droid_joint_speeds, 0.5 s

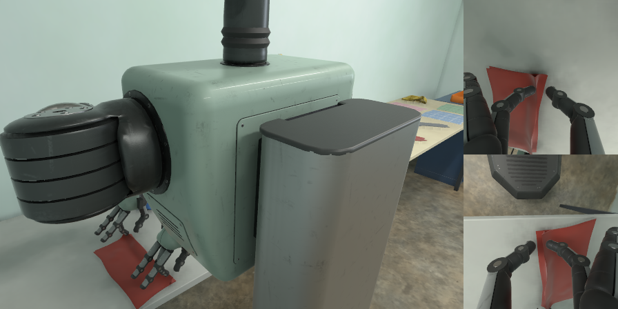R joints 86 14 -126 116 -47 -20 91, 336 -12 38, 0 17 -99, -7 98 17, 16, tips 0 -18 145, 23 101 130, 0 16 147, -23 101 130. L joints 81 -14 -125 45 -69 12 -114, 576 -3 35, 0 17 -99, 5 -98 -17, 16, tips 0 18 145, 23 -101 131, 0 -16 146, -23 -102 130. Torso joints 802. Base. Camera -267 307 684, 68 -61 -41, -66 -75 2

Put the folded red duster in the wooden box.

[0.18, -0.16, 0.05, 0.08, -0.31, 0.18, 0.33, 0.81, 0.000, -0.007, 0.000, 0.000, 0.000, 0.000, 0.000, 0.008, 0.000, 0.000, 0.001, -0.002, 0.13, 0.26, 0.23, 0.40, 0.09, -0.06, 0.08, 0.79, 0.000, 0.009, 0.000, 0.000, -0.001, -0.002, 0.000, -0.010, 0.000, 0.000, 0.000, 0.000, -0.002, 0.000, 0.000, 0.000]
